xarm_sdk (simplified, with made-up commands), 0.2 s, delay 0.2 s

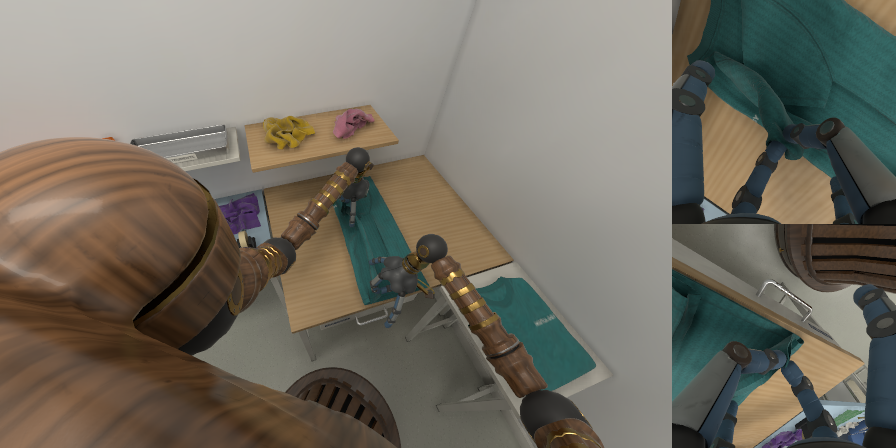R 477 120 851, -26 29 -92, -63 67 39, 0, tips 0 -10 174, 116 0 177, 0 8 173, -115 0 177. L 753 429 891, 17 18 -97, 63 -78 -3, 1, tips 0 12 176, 116 0 177, -1 -8 174, -115 0 177. Base. Head 35 52. Camera 99 45 1699, 50 35 -79, 57 -82 0
right.set_servo_cartesian([477.5, 120.4, 851.1, 156.9, 0.3, -137.1])
right.set_gripper_position(0)
right.move_thumb(0.0, -10.1, 173.9)
right.move_index(115.7, 0.0, 176.6)
right.move_middle(0.4, 8.3, 173.0)
right.move_ring(-115.3, 0.1, 177.3)
left.set_servo_cartesian([752.9, 429.1, 891.3, -178.1, -14.1, 38.3])
left.set_gripper_position(3)
left.move_thumb(0.0, 12.0, 175.9)
left.move_index(115.7, 0.0, 177.4)
left.move_middle(-0.7, -8.3, 174.2)
left.move_ring(-115.5, -0.1, 177.2)
base.move(0.0, 0.0, 0.0)
head.move(34.9, 52.1)

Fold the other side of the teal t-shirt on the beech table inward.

right.set_servo_cartesian([457.9, 136.2, 863.0, 159.9, 0.2, -133.9])
right.move_thumb(0.0, 6.8, 162.0)
right.move_middle(-0.1, -16.9, 153.7)
right.move_ring(-115.1, 0.0, 177.4)
left.set_servo_cartesian([720.4, 452.2, 902.9, -178.5, -14.4, 43.1])
left.set_gripper_position(0)
left.move_thumb(0.0, 2.2, 170.4)
left.move_index(114.7, 0.0, 177.4)
left.move_middle(0.3, 4.2, 166.1)
left.move_ring(-114.5, -0.1, 177.2)
base.move(0.0, 0.1, 0.0)
